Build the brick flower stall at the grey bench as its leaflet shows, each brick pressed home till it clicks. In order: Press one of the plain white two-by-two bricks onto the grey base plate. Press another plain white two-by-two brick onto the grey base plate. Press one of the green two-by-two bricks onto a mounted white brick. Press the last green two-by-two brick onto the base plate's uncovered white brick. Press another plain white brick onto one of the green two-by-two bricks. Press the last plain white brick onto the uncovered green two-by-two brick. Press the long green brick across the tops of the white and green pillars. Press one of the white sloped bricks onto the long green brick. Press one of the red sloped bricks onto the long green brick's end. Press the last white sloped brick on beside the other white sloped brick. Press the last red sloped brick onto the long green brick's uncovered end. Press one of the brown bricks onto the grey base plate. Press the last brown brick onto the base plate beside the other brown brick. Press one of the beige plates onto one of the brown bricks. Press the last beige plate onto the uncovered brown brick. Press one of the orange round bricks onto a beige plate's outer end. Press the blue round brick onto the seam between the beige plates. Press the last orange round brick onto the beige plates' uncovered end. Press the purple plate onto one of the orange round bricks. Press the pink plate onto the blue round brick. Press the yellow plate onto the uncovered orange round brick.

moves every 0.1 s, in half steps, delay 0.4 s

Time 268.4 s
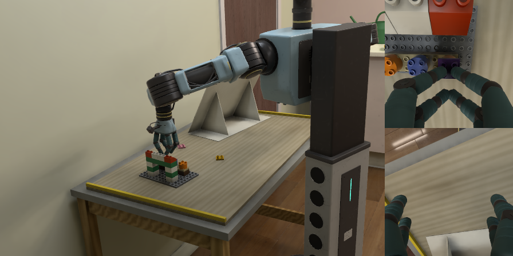C519 R602638722500600500420500439112t519434631i519566631m481566631r481434631e676571708 L463660638499600499422500563005t518510631i519489631m481495630r481506630e473581566

L513468536500518500500i500498500
L521480565500526500500i500500501
L529492592500532500500i500501500
L536504612500534500500
L540510624500536500500
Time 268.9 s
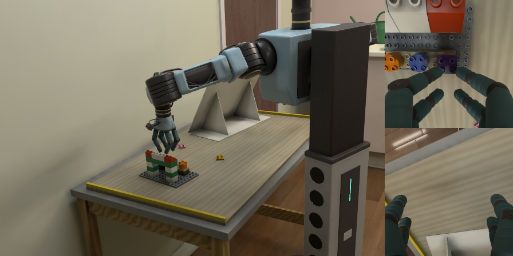C519 R602638722500600500420500439112t519434631i519566631m481566631r481434631e676571708 L464656639500600500424500565017t518517631i519483631m481485631r481516631e473581565

L540514628501536502500
L541514630503536501500
L540516628503536501500
L540518624503536501500
L536524610503536501500
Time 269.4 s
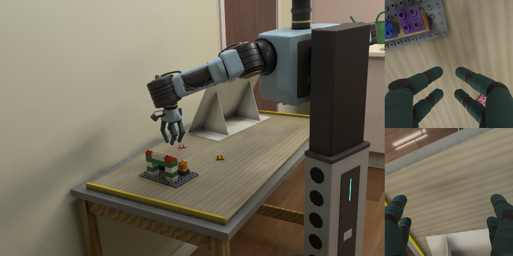C519 R602638722500600500420500439112t519434631i519566631m481566631r481434631e676571708 L470656661500600499441501581016t518517631i519484631m481484631r481516631e471587583

L531530591503534501500
L520532561503532503500
L510530533503528503500
L502522512
hold
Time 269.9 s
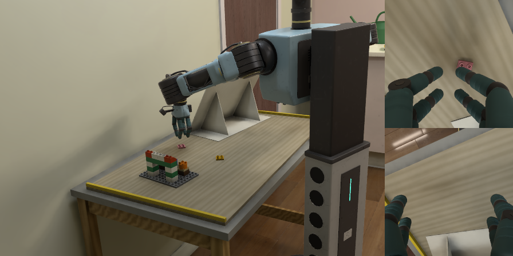C519 R602638722500600500420500439112t519434631i519566631m481566631r481434631e676571708 L478660687501600499465501594016t518517631i519484631m481484631r481516631e478592609

hold
hold
L501500497500500500500
hold
hold
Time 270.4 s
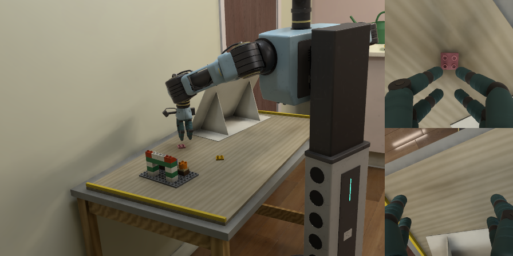C519 R602638722500600500420500439112t519434631i519566631m481566631r481434631e676571708 L480665693499600500479500598016t518517631i519484631m481484631r481516631e483593618

L499506496
L497516497
L497524499499500498500
L497528499
L497526499
L499524498t500496500i500504500m500505500r500495500
L499518496
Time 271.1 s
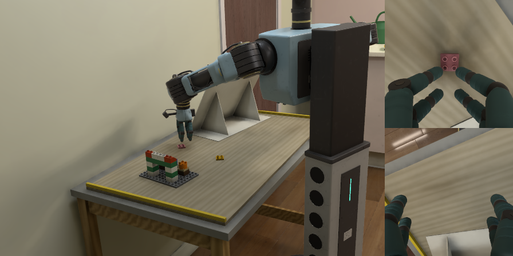C519 R602638722500600500420500439112t519434631i519566631m481566631r481434631e676571708 L480667693499600500479500598016t518517631i519484631m481484631r481516631e484594618

Lt500496500i500504500m500505500
L499504498t500496500i500504500m500505500r500495500
Lt500496500i500504500m500505500r500495500
Lt500496500i500504500m500505500r500495500
L501498497t500495500i500505500m500505500r500495500
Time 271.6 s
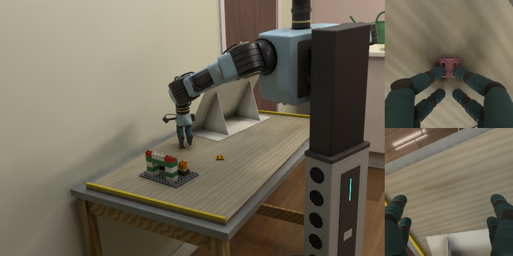C519 R602638722500600500420500439112t519434631i519566631m481566631r481434631e676571708 L479672693500600500479500598010t518513631i519487631m481488631r481512631e486596620

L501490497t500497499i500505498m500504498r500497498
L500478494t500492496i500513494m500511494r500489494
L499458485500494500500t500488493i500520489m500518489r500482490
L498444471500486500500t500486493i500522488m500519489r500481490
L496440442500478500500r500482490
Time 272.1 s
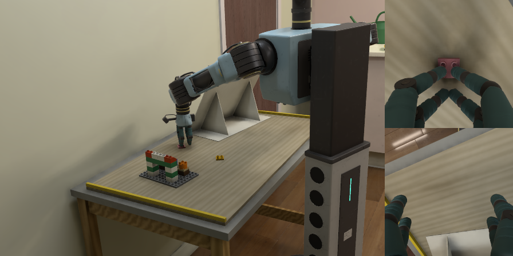C519 R602638722500600500420500439112t519434631i519566631m481566631r481434631e676571708 L479672693500600500479500598005t519510632i519489632m481493632r481507631e486596620

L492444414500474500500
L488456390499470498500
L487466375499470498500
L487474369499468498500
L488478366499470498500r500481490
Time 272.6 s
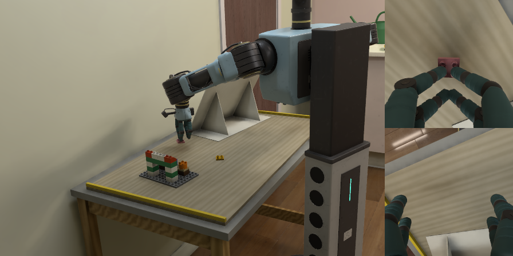C519 R602638722500600500420500439112t519434631i519566631m481566631r481434631e676571708 L479663688500600500470500596005t518510631i519489632m481495630r481506630e481593614

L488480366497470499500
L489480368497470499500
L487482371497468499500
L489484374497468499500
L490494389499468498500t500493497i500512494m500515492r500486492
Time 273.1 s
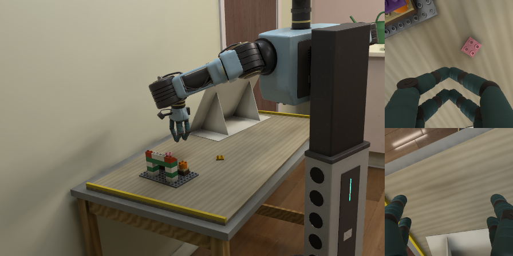C519 R602638722500600500420500439112t519434631i519566631m481566631r481434631e676571708 L476656662500600501450499587000t518506629i519495629m481495630r481506630e472589588

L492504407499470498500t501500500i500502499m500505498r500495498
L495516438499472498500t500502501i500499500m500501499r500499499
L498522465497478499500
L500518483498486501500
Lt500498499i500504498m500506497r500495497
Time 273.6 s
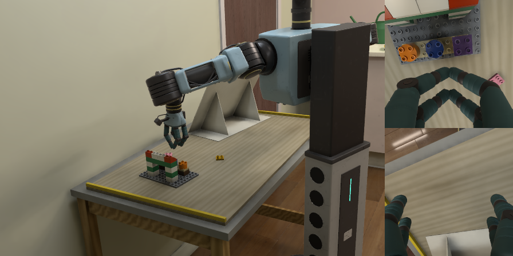C519 R602638722500600500420500439112t519434631i519566631m481566631r481434631e676571708 L473653636500600501432499573000t519506629i519495629m481495630r481506630e473580563

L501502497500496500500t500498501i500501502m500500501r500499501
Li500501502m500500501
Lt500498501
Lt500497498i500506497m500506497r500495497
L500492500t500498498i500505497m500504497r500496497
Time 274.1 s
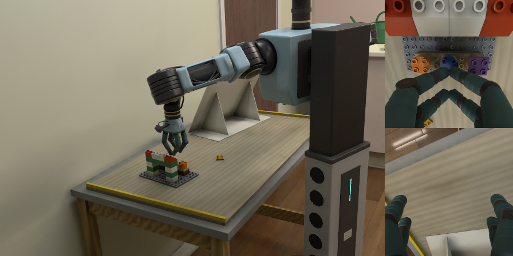C519 R602638722500600500420500439112t519434631i519566631m481566631r481434631e676571708 L473657630500600500423500564000t519507630i519493629m481494630r481507630e475577557

L501482497t500503499i500499498m500498499r500502499
L498474507500496500500t500508500i500492500m500491500r500509500
L494474525500486500500t500509501i500490501m500490501r500510501
L489484551500476500500i500492501
L482498579500468500500
L477510602500462500500t500501500r500501500e480540597
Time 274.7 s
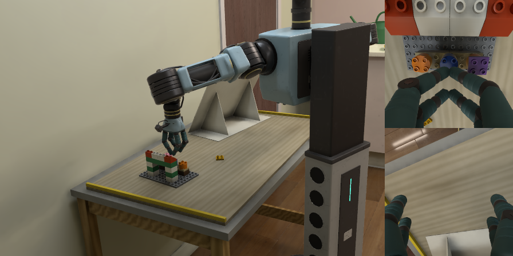C519 R602638722500600500420500439112t519434631i519566631m481566631r481434631e676571708 L473656630500600500422500563000t519508630i519494630m481493630r481507630e475577557

L473518618501460502500
L472524627501460502500m500501500
L472526629501460502500
L475532620501458502500
L478536604501458504500
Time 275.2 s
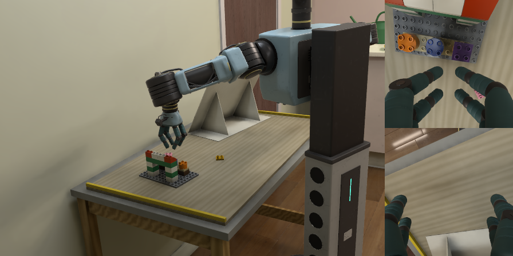C519 R602638722500600500420500439112t519434631i519566631m481566631r481434631e676571708 L470653642501600500413501549016t519516631i519484631m481484631r481517631e472582567

L483538576503460503500
L489536546503466503500
L495528521503474501500m500499500
hold
L500506500
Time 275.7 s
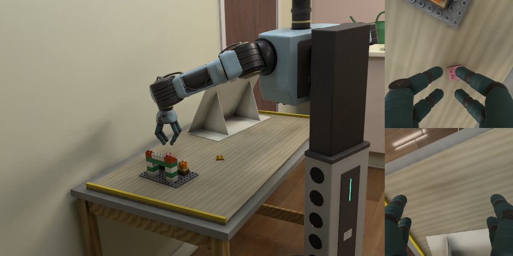C519 R602638722500600500420500439112t519434631i519566631m481566631r481434631e676571708 L464660668501600499402501520016t519516631i519484631m481484631r481516631e473590593

L501502497501498502500
hold
hold
L499508498
L497516499500498500500
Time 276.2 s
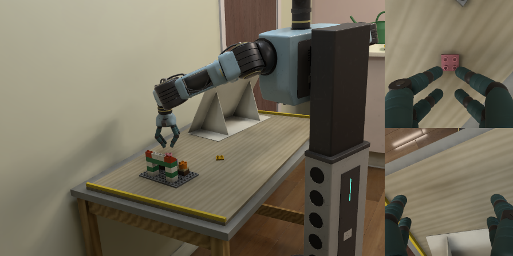C519 R602638722500600500420500439112t519434631i519566631m481566631r481434631e676571708 L462665674501600500400501503016t519516631i519484631m481484631r481516631e476593600

L497526499
L497530499
L499528498500498500500
L499522498t500495500i500505500m500505500r500495500
L499516498
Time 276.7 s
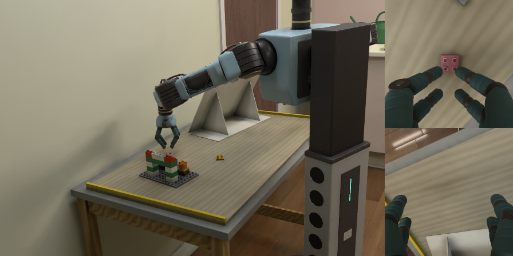C519 R602638722500600500420500439112t519434631i519566631m481566631r481434631e676571708 L462666674500600500400500503016t519516631i519484631m481484631r481516631e476593601

L499510498t500495500i500505500m500505500r500495500
Lt500495500i500505500m500505500r500495500
L502502499t500495500i500505500m500505500r500495500
Lt500499500i500501500m500505500r500495500
L501500497m500505500r500495500
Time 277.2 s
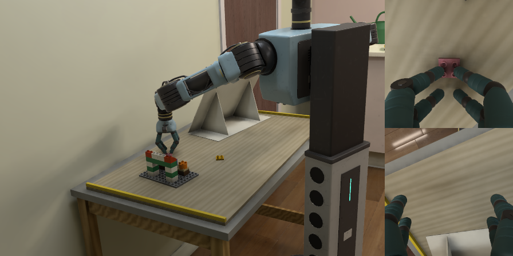C519 R602638722500600500420500439112t519434631i519566631m481566631r481434631e676571708 L462672674500600500400500501010t519513631i519487631m481487631r481513631e477596602

L501492497t500495498i500507497m500504498r500496498
L502478495500502500500t500489495i500515493m500511494r500489494
L506458487500508500500t500485493i500522489m500518489r500482490
L512442474500516500500t500488495i500518492m500513493r500488493
L523436447500524500500t500492497i500512495m500507497r500493497
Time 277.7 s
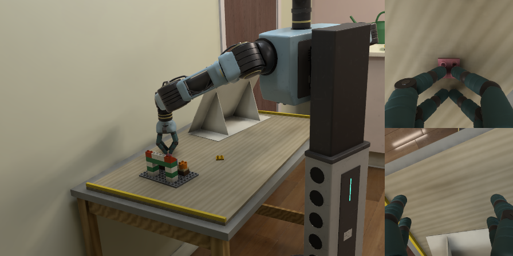C519 R602638722500600500420500439112t519434631i519566631m481566631r481434631e676571708 L462672674500600500400500501005t519511632i519489632m481493631r481507631e477596603

L535440421500530500500t500490496i500515494m500509496r500491496
L544450397500534500500t500489495i500517492m500511494r500489494
L550460386499536498500t500488494i500519491m500513493r500487493
L550468380499536498500t500486494i500521490m500515492r500485492
L548472379499536498500t500485493i500523488m500517491r500483491
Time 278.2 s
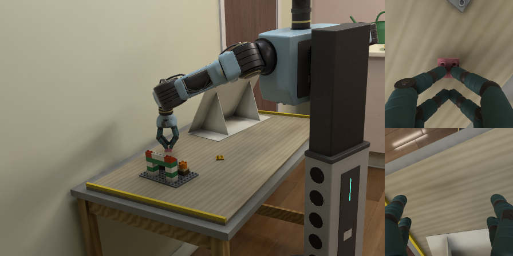C519 R602638722500600500420500439112t519434631i519566631m481566631r481434631e676571708 L464664671500600500400500509005t519510631i519489632m481495630r481506630e474592596

L533474386499536498500i500524487m500518490r500482490
L520478395497536499500
L499490415497536499500
L487504435497534499500
L485518459499530498500t500487494i500521490m500515492r500486492
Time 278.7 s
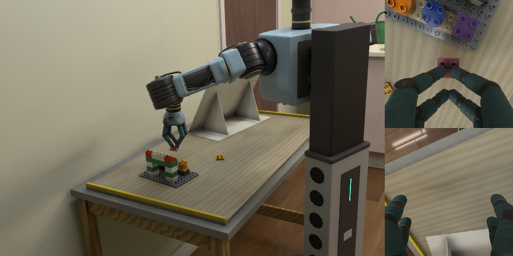C519 R602638722500600500420500439112t519434631i519566631m481566631r481434631e676571708 L473655648499600501406498534005t519509631i519488632m481495630r481506630e472584572

L490524478497526499500t500491496i500515493m500509496r500492496
L497520491497518499500t500492497i500513495m500507497r500494497
hold
Lr500493497
hold
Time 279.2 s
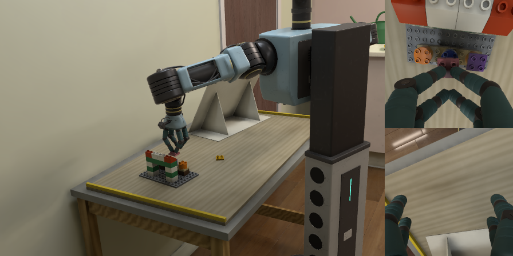C519 R602638722500600500420500439112t519434631i519566631m481566631r481434631e676571708 L473654631499600501418499557005t519509631i519488632m481495630r481506630e475577557

hold
L502508499
L503516501
L501516504
L498510505
L494504502503500501500i500514494m500508496r500492496
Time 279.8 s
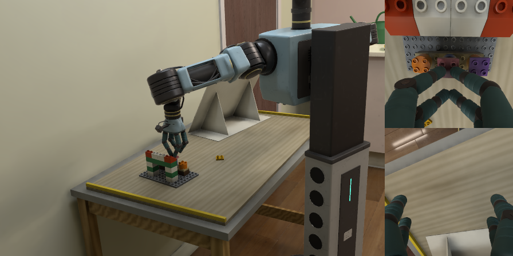C519 R602638722500600500420500439112t519434631i519566631m481566631r481434631e676571708 L473657630500600499422500563005t519509631i519488632m481494630r481506630e475577557

L495504498t500490496i500516493m500510495r500490495
L499502496t500489495i500519491m500512494r500488494
L505500496t500491496i500517493m500510495r500490495
L503506497500500500500t500489495i500519491m500512494r500488494
L503514497t500488494i500521490m500514493r500486493
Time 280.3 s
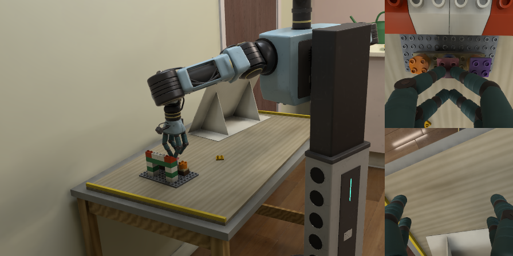C519 R602638722500600500420500439112t519434631i519566631m481566631r481434631e676571708 L473658630500600499422500563005t519509631i519488632m481494630r481506630e475578559

L501520497t500486493i500522488m500516491r500484491
L503524497t500485493i500524487m500517490r500482490
L503522497
L503524497i500524488m500517490
hold
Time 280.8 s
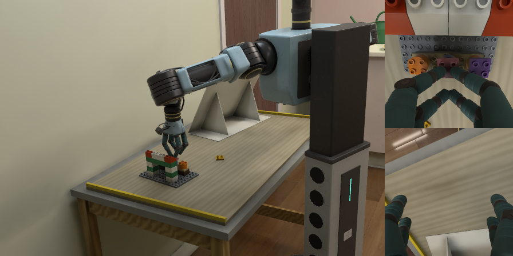C519 R602638722500600500420500439112t519434631i519566631m481566631r481434631e676571708 L473659630499600500422500563004t518509631i519488632m481495630r481506630e475578558

hold
L499514498i500523489r500483491
L499508498t500489495i500517492m500511494r500489494
L499502498t500499498i500505497m500499499r500501499
L499498498t500505500i500496500m500490501r500509501
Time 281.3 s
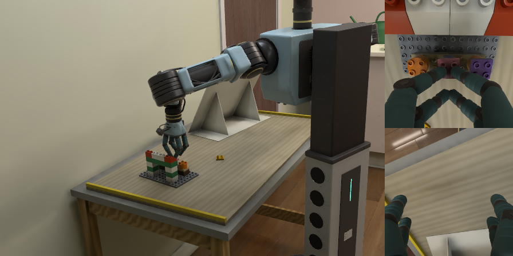C519 R602638722500600500420500439112t519434631i519566631m481566631r481434631e676571708 L473660630498600499422499563005t518510631i519489631m481495630r481506630e475579559

L499488498t500506500i500495500m500490501r500510501
L502478499t500507501i500494500
L513470506502492499500i500496501r500504501
L527470516502484499500t500501500i500499500
L549478531500476500500
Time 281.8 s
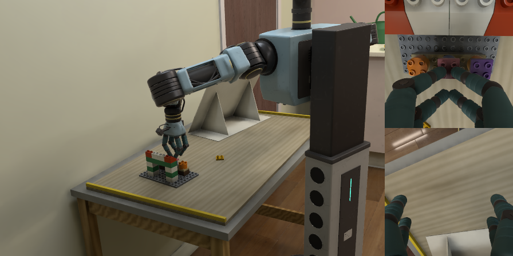C519 R602638722500600500420500439112t519434631i519566631m481566631r481434631e676571708 L473660630499600499422500563006t518510630i519488630m481492630r481508630e475579559

L569490545500472500500t500499500
L589502557500468500500e486534562
L600510564500468500500
L605512568502468499500
L607516568502468499500
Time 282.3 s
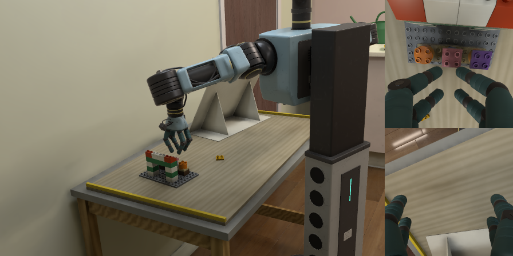C519 R602638722500600500420500439112t519434631i519566631m481566631r481434631e676571708 L476655633500600500418500557017t518517631i519483631m481484631r481516631e474578559

L607518566502466499500
L602522565502466499500
L589526557502466499500
L573530544502468499500
L548532527500472500500
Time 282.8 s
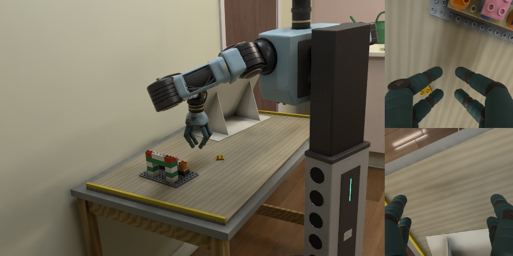C519 R602638722500600500420500439112t519434631i519566631m481566631r481434631e676571708 L497657646500600500407500536016t518516631i519484631m481484631r481516631e473588575

L526530514500476500500
L510520505502484499500
hold
hold
hold
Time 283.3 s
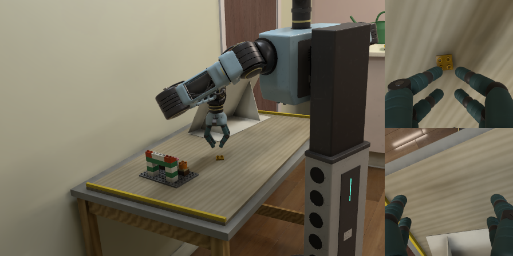C519 R602638722500600500420500439112t519434631i519566631m481566631r481434631e676571708 L514662658500600500401500513016t518516631i519484631m481484631r481516631e477599591

L499508496500496500500
L497518497500494500500
L497528497500492500500
L497530497500494500500
L499528496
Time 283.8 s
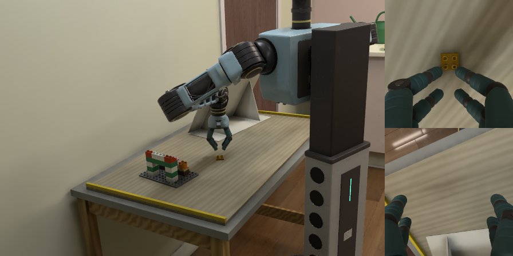C519 R602638722500600500420500439112t519434631i519566631m481566631r481434631e676571708 L516665659500600501400500506016t518516631i519484631m481484631r481516631e478601592

L499524496t500495500i500504500m500504500r500495500
L499518498
L502510499t500495500i500504500m500504500r500495500
Lt500495500i500504500m500505500r500495500
L501502497t500495500i500504500r500495500
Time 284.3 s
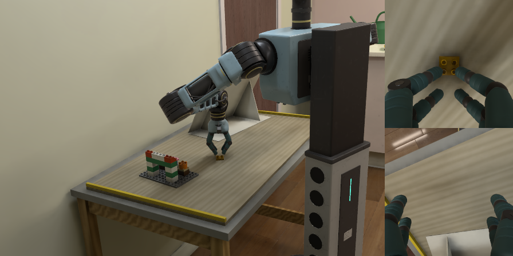C519 R602638722500600500420500439112t519434631i519566631m481566631r481434631e676571708 L515670658500600500400500501016t518516631i519484631m481484631r481516631e479603592

Lt500494500i500505500m500505500r500495500
L501502497t500493499i500505500m500505500r500495500
L501494497t500496499i500506500
L501482496t500493496i500508496m500506497r500493496
L495462491500508500500t500487494i500516492m500513493r500485492e485478495
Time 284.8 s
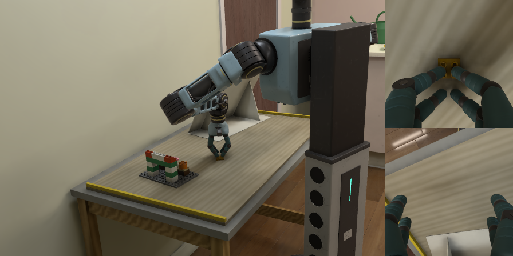C519 R602638722500600500420500439112t519434631i519566631m481566631r481434631e676571708 L515672658500600500400500501006t518511632i519488631m481490631r481509631e480604592

L485446482500516500500t500484492i500523487m500519489r500480488
L467440461500524500500
L449442440500530500500
L432450424500534500500
L423460415500536500500
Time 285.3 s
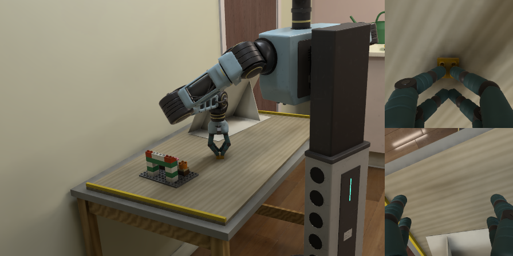C519 R602638722500600500420500439112t519434631i519566631m481566631r481434631e676571708 L515670658500600500400500502004t518509632i519488632m481494631r481505631e479602592

L418468408498536501500
L417472407498536501500
L421476410498534501500
L424480413500534500500
L432490424500534500500
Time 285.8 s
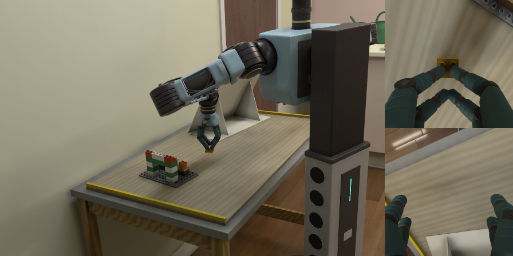C519 R602638722500600500420500439112t519434631i519566631m481566631r481434631e676571708 L504658646500600501403499524004t518509632i519488632m481494630r481505630e473591577

L445500437500534500500
L464512458498532501500
L480520475498528501500
L492518490498518501500
hold
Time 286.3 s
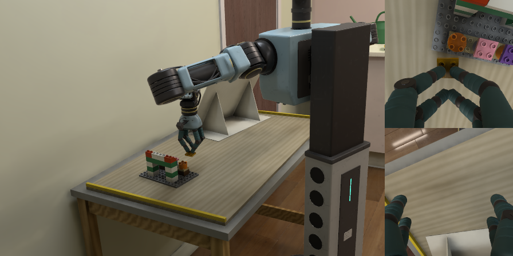C519 R602638722500600500420500439112t519434631i519566631m481566631r481434631e676571708 L487654628500600501412499548004t518509632i519488632m481494630r481505630e476576555

hold
hold
hold
L502508499
L503516501500502500500
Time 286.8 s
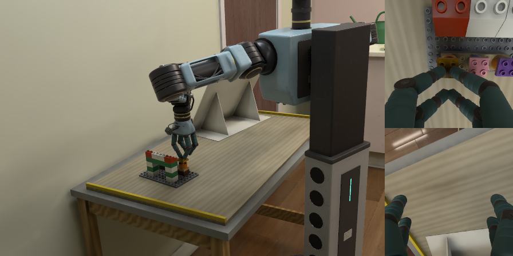C519 R602638722500600500420500439112t519434631i519566631m481566631r481434631e676571708 L482657622500600500422500563004t518509632i519488632m481494630r481505630e478573551

L499516503
L495508504
hold
L496502499
L501500496
L505498496
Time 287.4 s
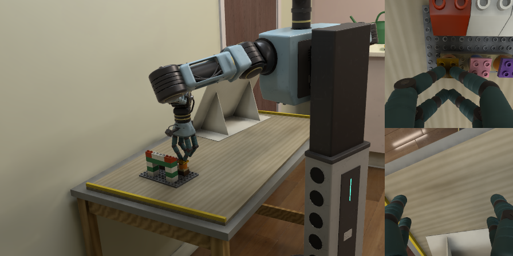C519 R602638722500600500420500439112t519434631i519566631m481566631r481434631e676571708 L482658622500600500423500563004t518508632i519488632m481494630r481505630e477574552

L505506496
L503514497
L503518497
L503522497
L503522497
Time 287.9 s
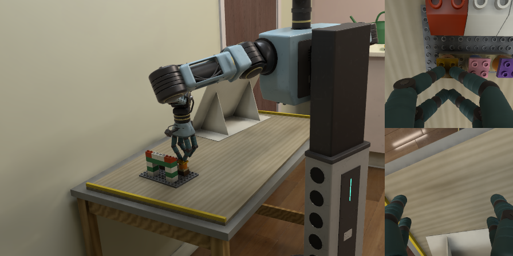C519 R602638722500600500420500439112t519434631i519566631m481566631r481434631e676571708 L482659623500600500423500564004t518508631i519487632m481494630r481505630e477574552

L503524497
hold
hold
L499514498i500522489
L500506500t500489495i500517492m500512493r500488493
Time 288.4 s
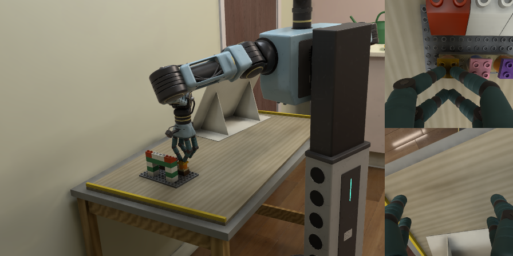C519 R602638722500600500420500439112t519434631i519566631m481566631r481434631e676571708 L482660622499600499423499564004t519509632i519488631m481494630r481505630e477575553

L500502500t500499498i500505497m500500498r500501498
L500498500t500506500i500497500m500491501r500510501
L500488500t500507500i500496500m500490501r500510501
L500476500t500508501i500495500
L501458497t500504500
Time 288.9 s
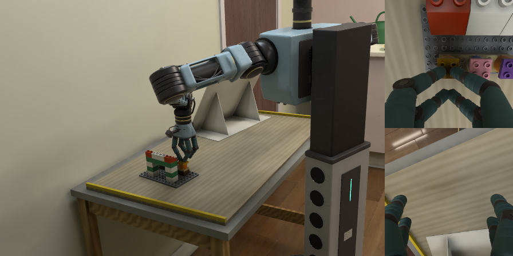C519 R602638722500600500420500439112t519434631i519566631m481566631r481434631e676571708 L482660622499600499423500564005t519509631i519488631m481494630r481505630e477575553

L501438497t500505500i500494500m500494500r500507500
L501418497t500514500i500486500m500485500r500516500
L502406499
L502406499
L502416499
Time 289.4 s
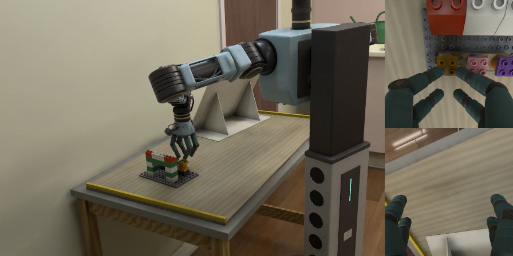C519 R602638722500600500420500439112t519434631i519566631m481566631r481434631e676571708 L482656623500600500423500564017t519517631i519484631m481484631r481515631e477573552

L502434499
L501454497
L501474497
hold
hold
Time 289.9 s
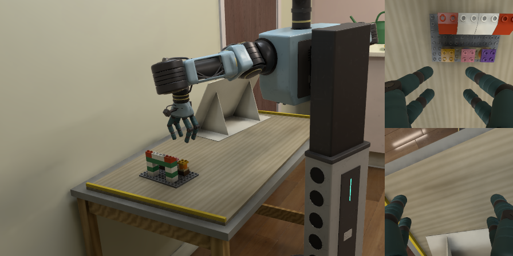C519 R602638722500600500420500439112t519434631i519566631m481566631r481434631e676571708 L482638623500600500423500564044t519531631i519470631m481470631r481530631e479567548

hold
hold
hold
hold
hold
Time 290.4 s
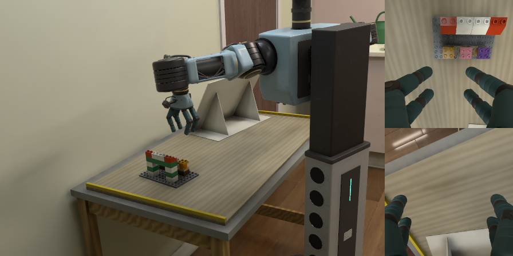C519 R602638722500600500420500439112t519434631i519566631m481566631r481434631e676571708 L482632622500600500423500564045t519531631i519470631m481470631r481531631e480566547

hold
hold
hold
hold
hold
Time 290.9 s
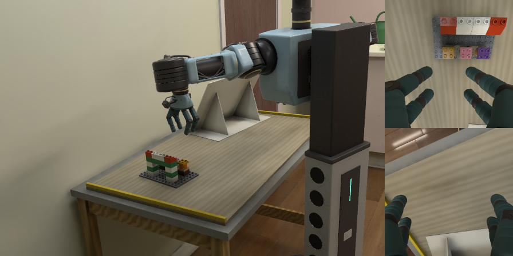C519 R602638722500600500420500439112t519434631i519566631m481566631r481434631e676571708 L482632622500600500423500564045t519531631i519470631m481470631r481531631e480566547

hold
hold
hold
hold
hold
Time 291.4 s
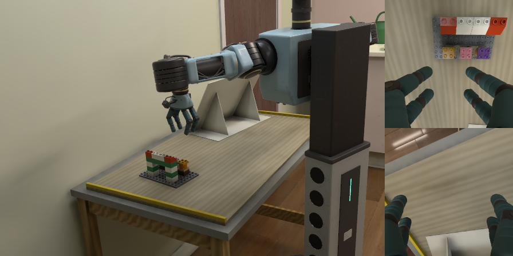C519 R602638722500600500420500439112t519434631i519566631m481566631r481434631e676571708 L482632622500600500423500564045t519531631i519470631m481470631r481531631e480566547

done
